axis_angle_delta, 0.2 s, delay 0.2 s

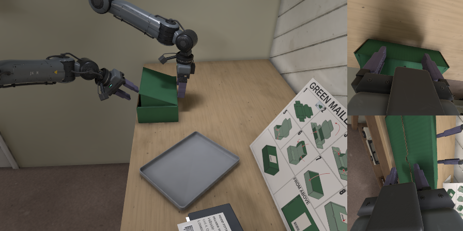R 310 -11 907, 65 30 -69, 73 -2 68, 42. L 513 17 900, -12 0 -99, -2 -100 0, 91. Base. Camera 461 -926 1455, 2 80 -59, 100 -4 -3

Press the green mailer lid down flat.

right position: -1.2 -3.8 2.2; rotation: 0.22 0.77 -0.60 17.9
left position: -3.7 1.1 4.5; rotation: -0.02 -0.98 0.21 4.2
base: 0.0 0.0 0.0
